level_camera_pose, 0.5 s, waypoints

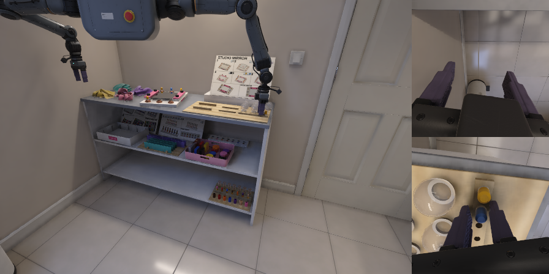R 338 386 1151, 0 100 0, -7 0 -100, 29. L -850 248 1394, 0 100 0, 86 0 -52, 76. Base. Camera 1239, 0 44 90, 100 -1 0
R585596538500600500493500400029 L287562598500600500586500448076 B500500500

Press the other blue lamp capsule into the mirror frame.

R585596537500600500493500400000
